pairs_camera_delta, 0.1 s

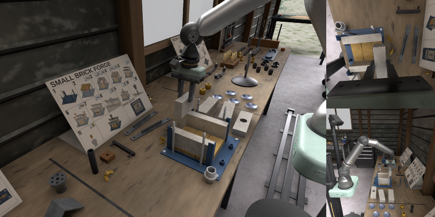R 83 -43 765, -4 88 48, -83 -30 47, 32. Base. Camera 556, 0 -86 -52

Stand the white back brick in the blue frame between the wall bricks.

position x=+1 y=+14 z=+1 rotation rx=-0.7 ry=+0.0 rz=+0.0 grip=-9 | base forward=+0 left=+0 turn_left=+0.0
